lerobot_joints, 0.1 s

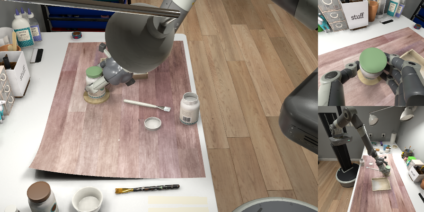R joints -10 60 7 95 11 -28 87, 799 210 810, 73 22 -65, 29 -96 0, 57, tips 0 -39 175, 30 35 178, 0 41 178, -30 37 178. Torso joints 778. Camera -70 826 1607, 51 -55 -66, -73 -68 0
{"j1.pos": -10.2, "j2.pos": 59.6, "j3.pos": 6.8, "j4.pos": 95.3, "j5.pos": 10.8, "j6.pos": -28.2, "j7.pos": 87.2, "grip.pos": 38, "thumb_x.pos": 0.0, "thumb_y.pos": -39.2, "thumb_z.pos": 175.2, "index_x.pos": 30.3, "index_y.pos": 34.7, "index_z.pos": 177.5, "middle_x.pos": 0.0, "middle_y.pos": 41.5, "middle_z.pos": 178.3, "ring_x.pos": -30.3, "ring_y.pos": 36.8, "ring_z.pos": 177.7, "t1.pos": 777.6}

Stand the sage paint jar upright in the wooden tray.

{"j1.pos": -10.0, "j2.pos": 57.7, "j3.pos": 7.0, "j4.pos": 96.2, "j5.pos": 10.6, "j6.pos": -27.2, "j7.pos": 86.9, "grip.pos": 28, "thumb_x.pos": 0.0, "thumb_y.pos": -17.1, "thumb_z.pos": 169.2, "index_x.pos": 30.3, "index_y.pos": 25.7, "index_z.pos": 175.5, "middle_x.pos": 0.0, "middle_y.pos": 22.5, "middle_z.pos": 174.3, "ring_x.pos": -30.3, "ring_y.pos": 24.8, "ring_z.pos": 174.7, "t1.pos": 777.8}
